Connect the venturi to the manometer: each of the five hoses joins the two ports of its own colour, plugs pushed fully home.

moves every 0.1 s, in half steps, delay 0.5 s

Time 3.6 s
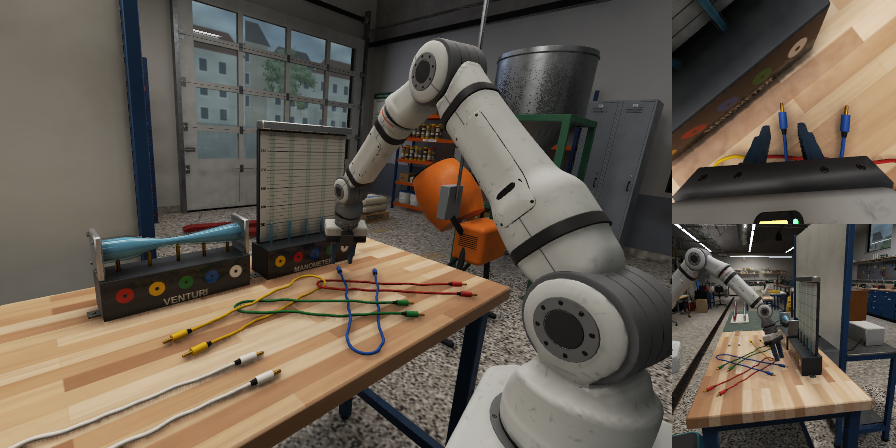C514 R505590477496595530599500514038e540475394

R500508503
R499506502
hold
R497504500500500500477
hold
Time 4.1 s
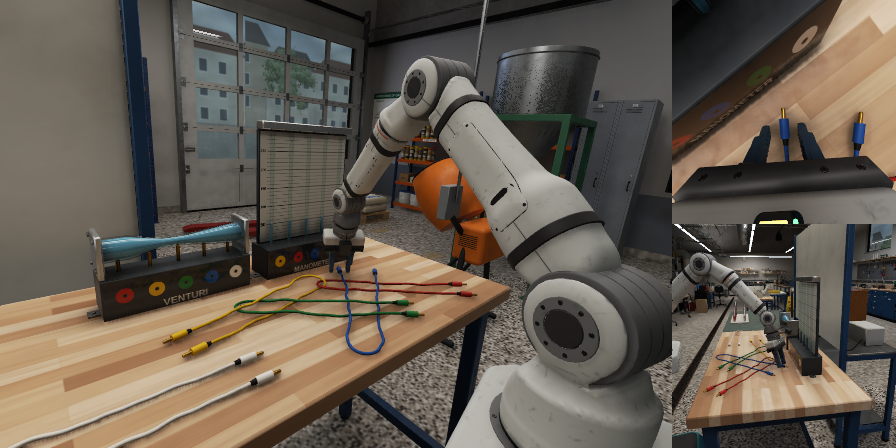C514 R504596479495596528599500515038e538480398

hold
R500504500
hold
hold
R493464492500498500500
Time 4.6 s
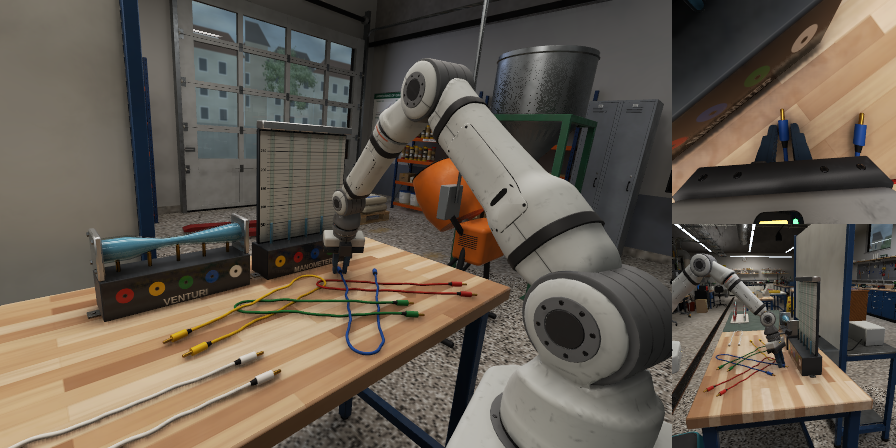C514 R505597479496596528599500515014e538480399

R484424482500494503500
R464398462502486504500
R449406442499480504500
R432422427499478504500
R423438417499480504500
R416454412499480504500
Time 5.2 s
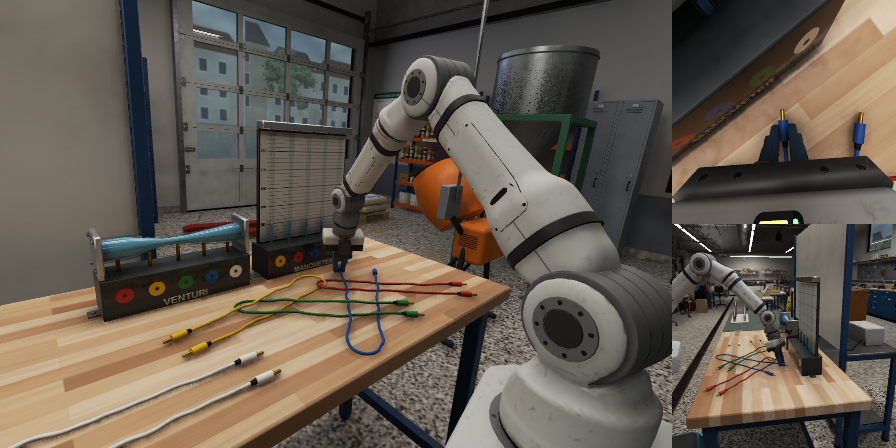C514 R503593478495596529599500516012e538479398

R412466411499480504500
R410480410499482504500
R408488410500482503500
R406500409500482503500
R404506412499480504500
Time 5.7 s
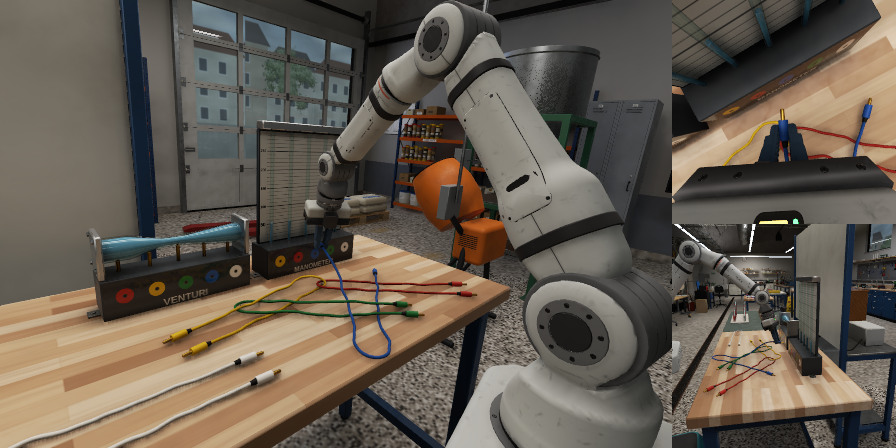C514 R488573461487595528595504532012e539466382

R403518417498480503500
R402530424499478502500
R402548437500478503500
R408560452500478503500
R430566476500482503500
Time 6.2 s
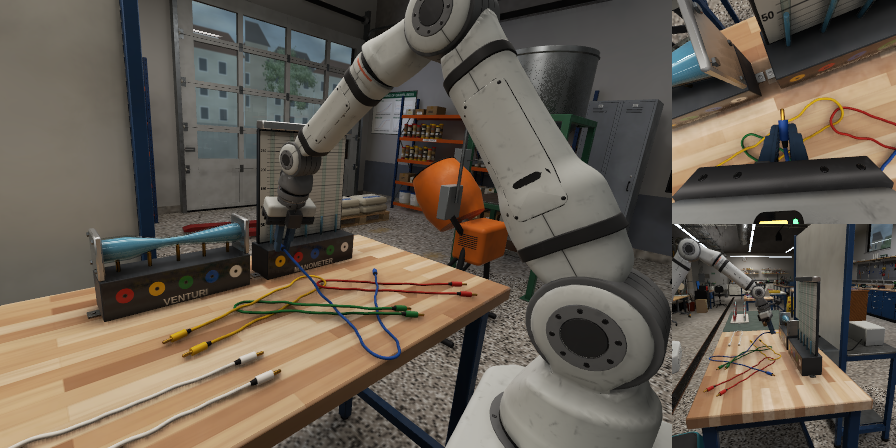C514 R465569439480595525588506547012e533462370

R452560496500488503500
R478538506
hold
R500498500500500500500
hold
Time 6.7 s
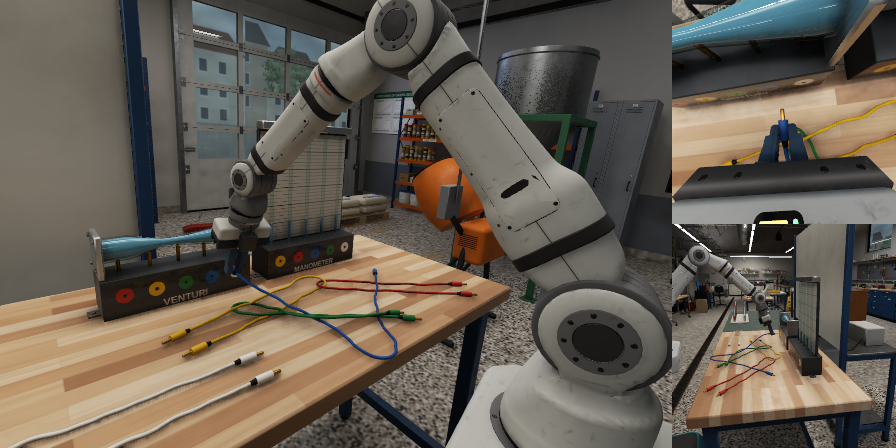C514 R441580422474594521578507563012e519468367

hold
R492502514500498500500
R483504525
R478504528500498500500
R479502524
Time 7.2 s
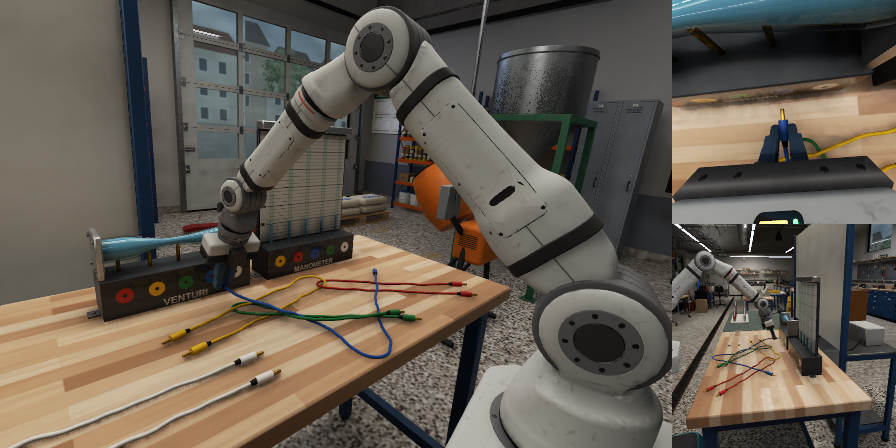C514 R437586422473594520575508566012e513474370

R479498524
R479500524
R474500528
R472500529
R472502529
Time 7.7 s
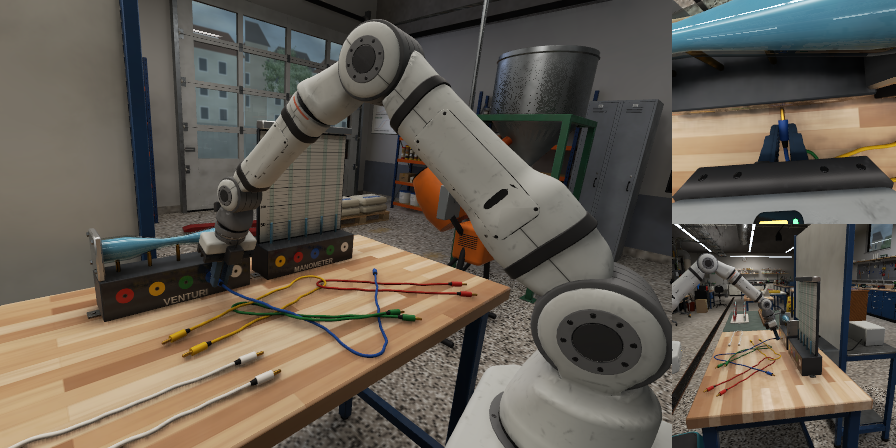C514 R433587427473594519574508567012e512476372

R476502527
R486502515
R501500498
R502500497505500504500
R504500495
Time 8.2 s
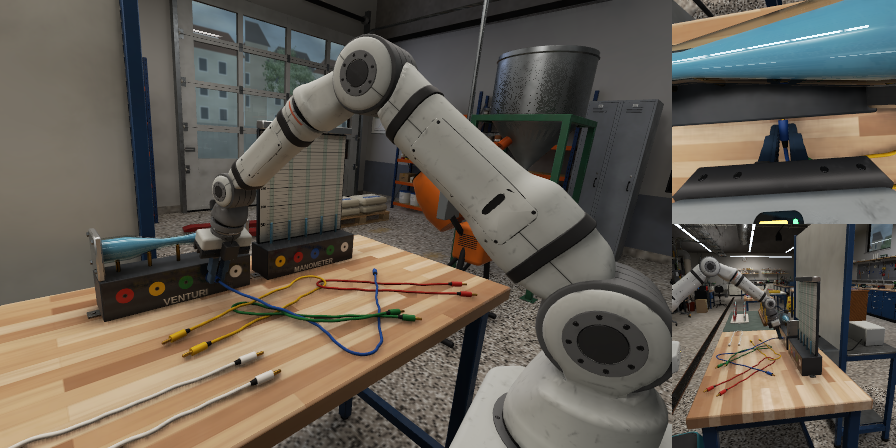C514 R431587429475595517574507567012e509481375

hold
hold
R501500498500500500514
hold
hold
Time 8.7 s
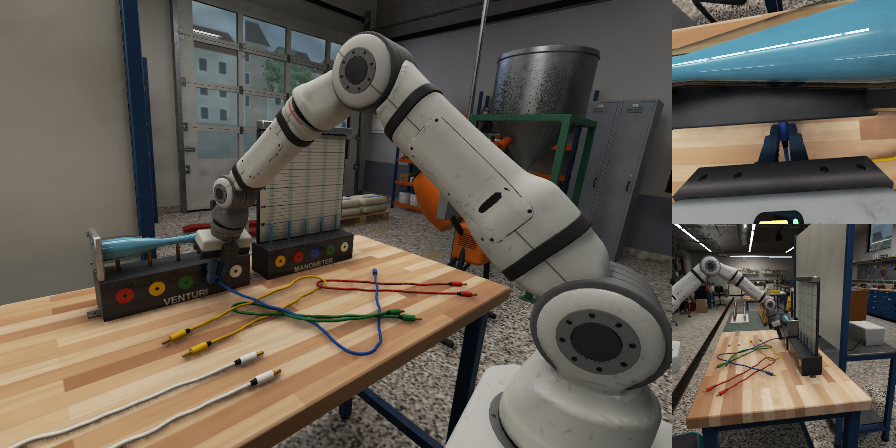C514 R430587430473594520574507567012e510479374

hold
R500498500
hold
hold
hold
hold
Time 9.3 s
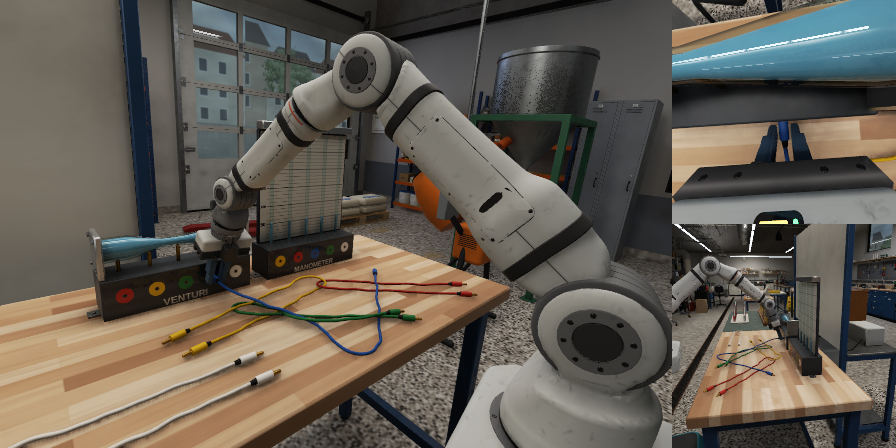C514 R431587430473594520574507567023e510480374

hold
R524466498500500500512
R552436498500502500500
R587422509500512500500
R606438519498524499500
R617456532498528499500
R622468539500528500500
R625478544501526498500
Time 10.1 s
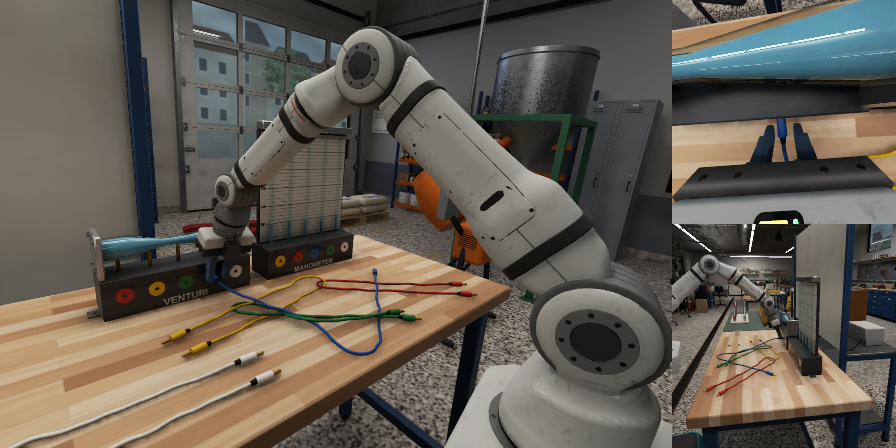C514 R433583430473594520574507567026e511478373

R624486546500524497500
R623494547500524497500
R623500550500524497500
R622504552502524497500
R621510553502522497500
